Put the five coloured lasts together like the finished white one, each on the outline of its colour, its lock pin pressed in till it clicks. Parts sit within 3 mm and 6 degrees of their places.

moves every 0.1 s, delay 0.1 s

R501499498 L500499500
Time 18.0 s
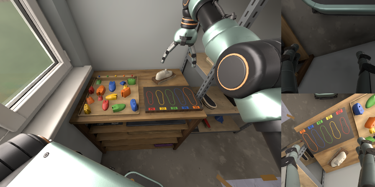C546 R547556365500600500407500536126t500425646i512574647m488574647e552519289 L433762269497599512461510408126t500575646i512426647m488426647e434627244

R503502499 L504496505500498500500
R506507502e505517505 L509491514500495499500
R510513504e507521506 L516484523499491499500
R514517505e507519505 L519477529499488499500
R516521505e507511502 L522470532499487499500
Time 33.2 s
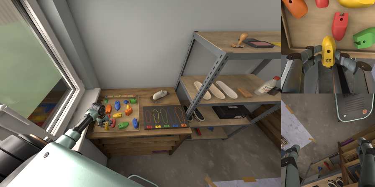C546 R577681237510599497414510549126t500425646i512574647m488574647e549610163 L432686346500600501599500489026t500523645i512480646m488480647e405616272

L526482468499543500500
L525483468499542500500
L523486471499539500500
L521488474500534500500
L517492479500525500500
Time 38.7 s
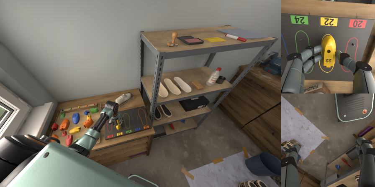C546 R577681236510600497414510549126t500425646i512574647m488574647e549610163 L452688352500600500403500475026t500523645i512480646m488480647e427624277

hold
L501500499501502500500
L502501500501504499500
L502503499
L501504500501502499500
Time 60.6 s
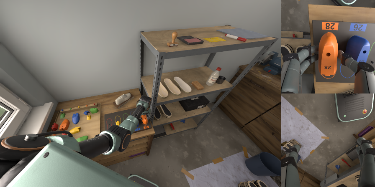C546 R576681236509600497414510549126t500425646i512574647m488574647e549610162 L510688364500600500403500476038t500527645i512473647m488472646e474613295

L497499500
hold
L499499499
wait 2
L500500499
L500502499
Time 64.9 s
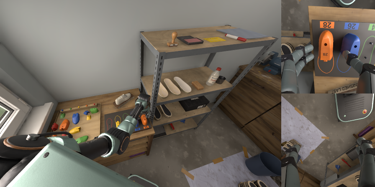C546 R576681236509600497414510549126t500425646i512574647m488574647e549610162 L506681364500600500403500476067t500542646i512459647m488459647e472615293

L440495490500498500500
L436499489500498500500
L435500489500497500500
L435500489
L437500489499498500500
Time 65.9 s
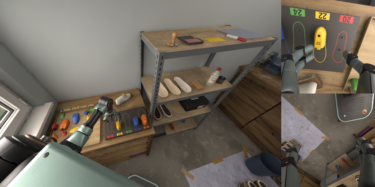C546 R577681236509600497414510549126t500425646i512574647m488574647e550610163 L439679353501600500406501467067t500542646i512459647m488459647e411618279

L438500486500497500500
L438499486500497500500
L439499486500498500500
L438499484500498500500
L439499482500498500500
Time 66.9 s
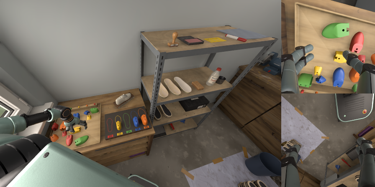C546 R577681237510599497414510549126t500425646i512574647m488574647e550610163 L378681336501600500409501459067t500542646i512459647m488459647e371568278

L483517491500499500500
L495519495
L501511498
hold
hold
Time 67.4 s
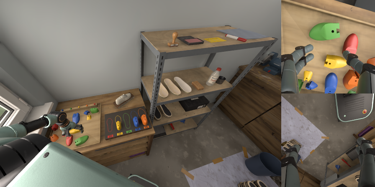C546 R577681237510599497414510549126t500425646i512574647m488574647e550610163 L374688333501600500409501458067t500542646i512459647m488459647e373578273

hold
hold
hold
L502499499
hold
L502498499
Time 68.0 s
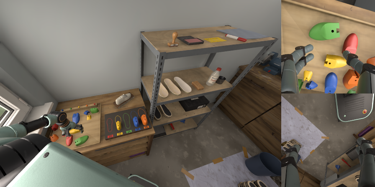C546 R577681237510599497414510549126t500425646i512574647m488574647e550610163 L374688333501600500409501458067t500542646i512459647m488459647e373578273

hold
hold
hold
B499506494
B498519481
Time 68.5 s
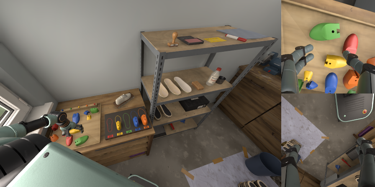C546 R577681237510600497414510549126t500425646i512574647m488574647e549610163 L374688333501600500409501458067t500542646i512459647m488459647e372577273

B496535466
B495548454
B495553451
B496551453
B496542460
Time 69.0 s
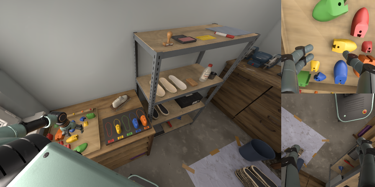C546 R576681237509600497414509549126t500425646i512574647m488574647e549610163 L374688333501600500409501458067t500542646i512459647m488459647e372578273

B497526473
B499510489
hold
L505496497500500501500
L500499499
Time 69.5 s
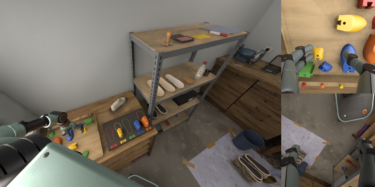C546 R577681236509600497414510549126t500425646i512574647m488574647e551610162 L375687333500600500409500458067t500542646i512459647m488459647e372577273

hold
hold
hold
hold
hold
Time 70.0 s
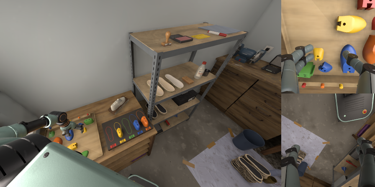C546 R577680236510599497414510549126t500425646i512574647m488574647e551610162 L375688333501600500409501458067t500542646i512459647m488459647e374578272

hold
L492500495t500501500i500499500m500499500
L482502489
L472503484500499500500
L467503480
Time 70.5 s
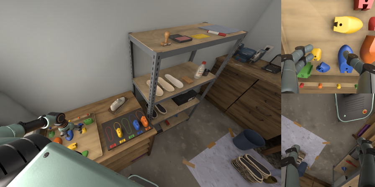C546 R577681237510600497414510549126t500425646i512574647m488574647e549610163 L370688331500600500409500458068t500543646i512458647m488458647e372576273

L459503475
L455504471
L456505473500499501500
L461505476
L470505482
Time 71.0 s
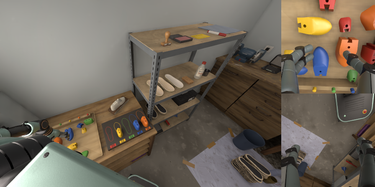C546 R577681237510600497414510549126t500425646i512574647m488574647e550610163 L347691318500600500410500457068t500543646i512458647m488458647e371575269

L478506486
L489503492
hold
hold
hold
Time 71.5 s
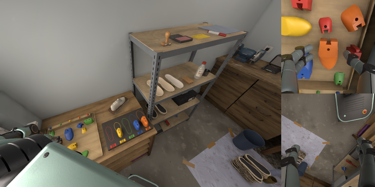C546 R577681237510599497414510549126t500425646i512574647m488574647e550610163 L339693313500600500410500457068t500543646i512458647m488458647e372578268

hold
hold
L500506500501499500500
L500513500
L501518499500499500500
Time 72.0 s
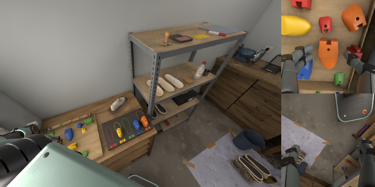C546 R577681237510599497414510549126t500425646i512574647m488574647e550610163 L339696313500600500410500456068t500543646i512458647m488458647e374583267

L501517500
L501514499
L501509500
L501504500
hold
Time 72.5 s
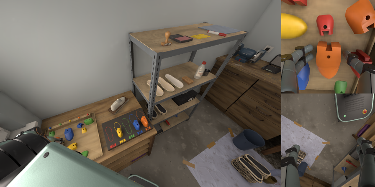C546 R577681237510599497414510549126t500425646i512574647m488574647e550610163 L339703313500600500410500455068t500543646i512458647m488458647e379591269

L501499499
hold
Lt500496500i500504500m500504500
Lt500495500i500505500m500505500
Lt500495500m500505500
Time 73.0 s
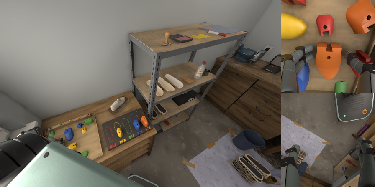C546 R577681237510599497414510549126t500425646i512574647m488574647e550610163 L339703313500600500410500455065t500541646i512460647m488460647e379592269

Lt500495500i500505500m500505500
Lt500495500i500505500m500505500
Lt500495500i500505500m500505500
Lt500501500i500505500m500501500
Lt500501500i500506500
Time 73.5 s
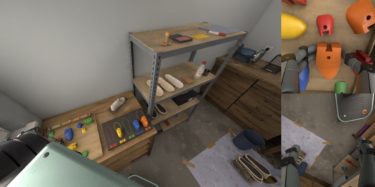C546 R577681237510599497414510549126t500425646i512574647m488574647e550610163 L339703313500600500410500455054t500536646i512467647m488464647e379592269

Li500506500
Lt500499500i500501500
Lt500488498i500507498m500508499
Lt500477495i500515496m500516497
L501498500t500471491i500521494m500522495
L501494500
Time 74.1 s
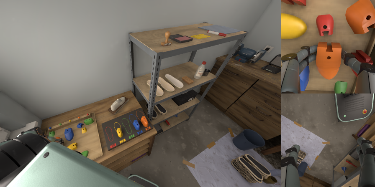C546 R577681237510599497414510549126t500425646i512574647m488574647e550610163 L339703313500600500410500455050t500535646i512470647m488466647e379592269

L501488500t500472491i500523493m500524494
L506481502
L514476505
L527475510
L539477514
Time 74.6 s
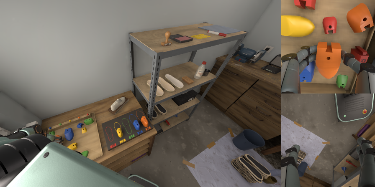C546 R577681237510599497414510549126t500425646i512574647m488574647e550610163 L345694316500600500410500455049t500534645i512471647m488466647e372577268

L551482518
L559486521
L561489522
L561492522
L561493523
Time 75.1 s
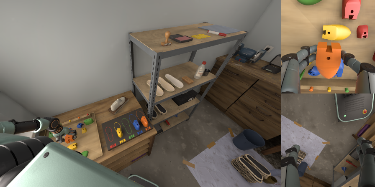C546 R577681236510599497414510549126t500425646i512574647m488574647e550610162 L370688324500600500410500456049t500534645i512471647m488466647e370566276

L560494522501500500500
L561494522502500500500
L560494522
L562494523
L562495523
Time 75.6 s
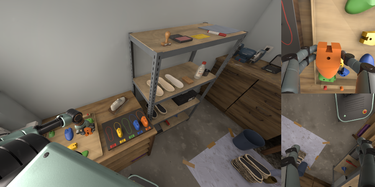C546 R577681237510599497414510549126t500425646i512574647m488574647e550610163 L402685336500600501410500455049t500534645i512471647m488466647e376586270

L560495522
L561494522
L560494522
L559494521
L560494521
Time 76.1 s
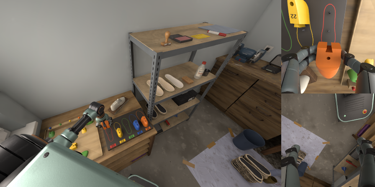C546 R577681236510599497414510549126t500425646i512574647m488574647e549610163 L437683349500600501410500455049t500534645i512471647m488466647e409618274

L560494521501500501500
L560494522
L559494521
L560494521
L558494521501500500500
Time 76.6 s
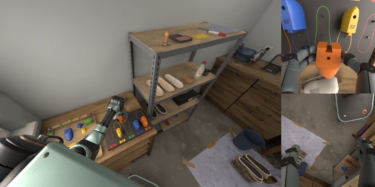C546 R576681236510600497414510549126t500425646i512574647m488574647e549610163 L468680360499600502410500455049t500534645i512471647m488466647e443624284

L559494521
L557495520
L551497518
L544498516
L535501512
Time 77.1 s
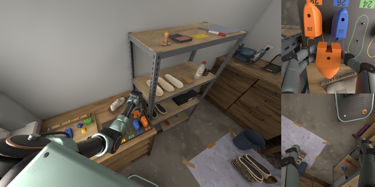C546 R576681236510600497414510549126t500425646i512574647m488574647e549610162 L495679370499600502410499455049t500534645i512471647m488466647e463617294

L524503508
L512502504
hold
L499499499501501500500
hold
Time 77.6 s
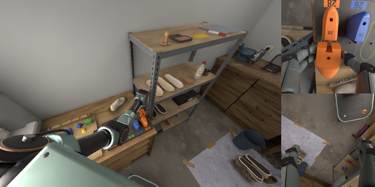C546 R576681236509600497414510549126t500425646i512574647m488574647e549610162 L504680373499600502410500456049t500534645i512471647m488466647e471611300

L499499499501500500500
hold
hold
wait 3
L498499499
hold
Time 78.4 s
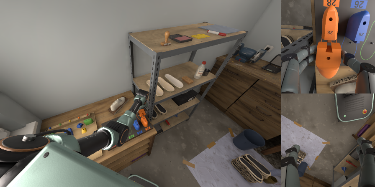C546 R576681236509600497414510549126t500425646i512574647m488574647e549610162 L504680373499600503410500456049t500534645i512471647m488466647e471611300

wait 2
L500499499
L501501499
L501503499
L500504499
L500503499
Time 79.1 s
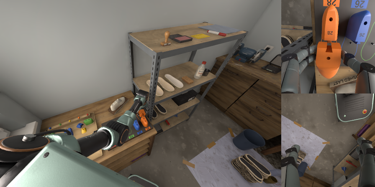C546 R576681236509600497414510549126t500425646i512574647m488574647e549610162 L504682373499600503410500456049t500534645i512471647m488466647e471611300

L500502499
L500502499
L500503498
L500504498
L500506498
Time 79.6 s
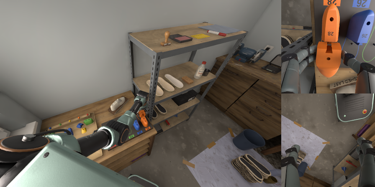C546 R576681236510600497414510549126t500425646i512574647m488574647e549610162 L504683374499600503410500456049t500534645i512471646m488466647e472611301

L499508498
L499509497
L500496498
hold
hold
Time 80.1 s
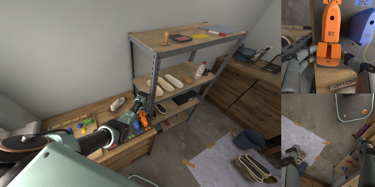C546 R576681236509600497414510549126t500425646i512574647m488574647e549610162 L504685373499600503410500456047t500534645i512471646m488467647e472610301

hold
hold
hold
L499496498
L499493498
L499491498
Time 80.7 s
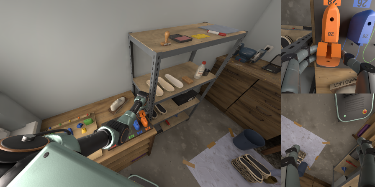C546 R576681236509600497414510549126t500425646i512574647m488574647e549610162 L504684373499600503410500456047t500534645i512471646m488467647e471611300

L499490499
L499493499
hold
hold
L490500494502500500500
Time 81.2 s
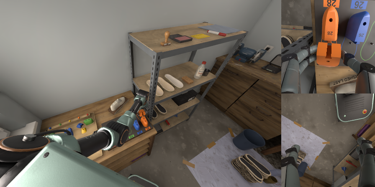C546 R576681236509600497414510549126t500425646i512574647m488574647e549610162 L504681373499600503410500456047t500534645i512471646m488467647e471611300

L478500489503500501500
L465502483505500502500
L459501480506500502500
L451503477506501502500
L445503476507501503500
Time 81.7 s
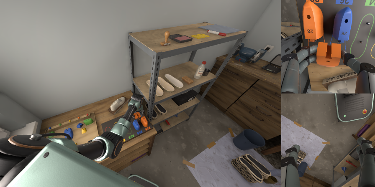C546 R576681236509600497414510549126t500425646i512574647m488574647e549610162 L489682366497599511410502456047t500533645i512471646m488467647e459623284

L442504476508500503500
L442504477508500503500
L440504479508501503500
L440504481508501503500
L437505484508500504500
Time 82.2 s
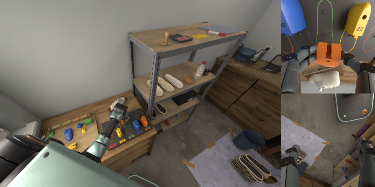C546 R576681236509600497414510549126t500425646i512574647m488574647e549610163 L458684356492597525409504458047t500534645i512471646m488467647e430627265

L439504491508500503500
L440504502507500503500
L442504514508501503500
L451508529508501503500
L459513538508500503500
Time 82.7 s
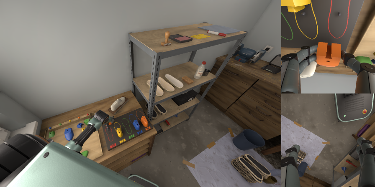C546 R577681237510600497414510549126t500425646i512574647m488574647e550610163 L430687356488592537409505459047t500534645i512471646m488467647e407618262

L471521536507500503500
L481528525505500502500
L490530514503500501500
L497524505
L501514500
